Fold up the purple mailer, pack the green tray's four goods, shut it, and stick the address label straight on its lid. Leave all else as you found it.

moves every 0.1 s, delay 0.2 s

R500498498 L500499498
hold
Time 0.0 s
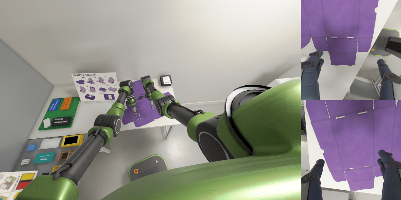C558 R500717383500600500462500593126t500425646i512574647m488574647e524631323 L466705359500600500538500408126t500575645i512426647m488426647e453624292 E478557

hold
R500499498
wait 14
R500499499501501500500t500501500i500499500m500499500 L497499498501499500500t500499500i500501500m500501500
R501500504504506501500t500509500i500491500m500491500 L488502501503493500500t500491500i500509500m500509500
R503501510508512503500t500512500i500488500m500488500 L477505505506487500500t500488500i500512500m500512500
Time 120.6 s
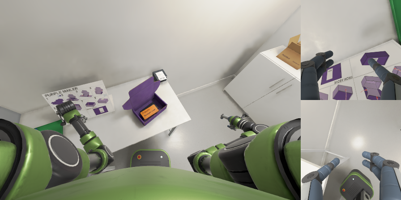C560 R639689313514592535568517429054t500464645i512535647m488535647e565656248 L367696320502600502402501521085t500551646i512449647m488450646e440656252 E500560

R500500499 B519509526
B532514542
B542519555
B548523564
B551525568
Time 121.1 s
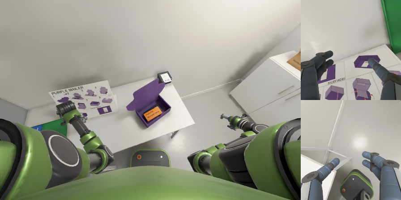C560 R639689314514592536568518429054t500464645i512535647m488535647e562656255 L366695321502600503402501521085t500551646i512449647m488450646e437656256 E500560

B550524567
B545521562
B537517551
R501498495500500500500 B527512537
B515507521
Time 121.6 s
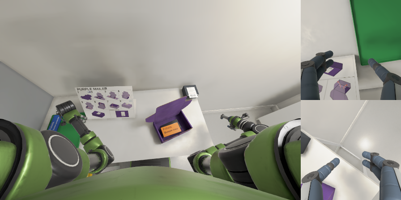C561 R640689312514593535568516429054t500464645i512535647m488535647e565656248 L367696318502600502402502521085t500551646i512449647m488450646e440656251 E500560

R502500497
hold
hold
hold
hold
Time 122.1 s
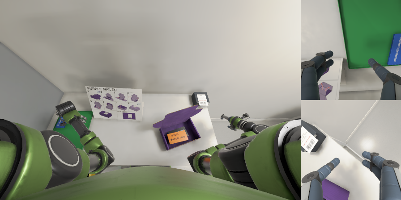C560 R639689312514593535568516429054t500464645i512535647m488535647e565656248 L367695319502600502402502521085t500551646i512449647m488450646e440656252 E500560

hold
hold
hold
hold
hold
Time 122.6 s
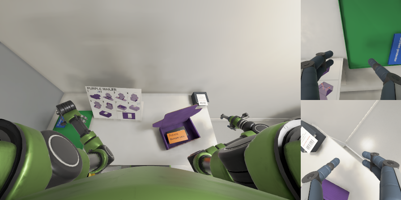C561 R639689313514593535568516429054t500464645i512535647m488535647e566656247 L367696319502600502402502521085t500551646i512449647m488450646e440656251 E500560

hold
hold
L488503502500499500500
L475506504500498500500
L459509507500496500500
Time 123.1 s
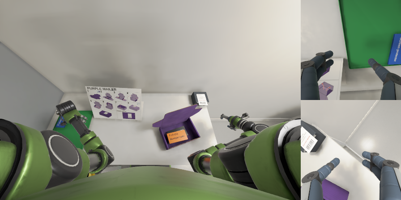C560 R639689313514593535568516429054t500464645i512535647m488535647e565656248 L367696320502600502402502521085t500551646i512449647m488450646e439656252 E500560

L449512508499495500500
L442514510499495500500
L439515511499495501500
L438515511499495501500
L438515511499494501500
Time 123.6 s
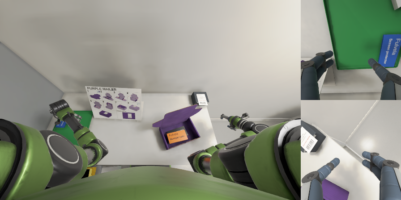C561 R639689313514593535568516429054t500464645i512535647m488535647e566656248 L346701324503600501401502514085t500551646i512449647m488450646e426652263 E500560

L438515511500494501500
L441516511500495501500
L451520509500496501500
L464524506500497501500
L480519503500498501500
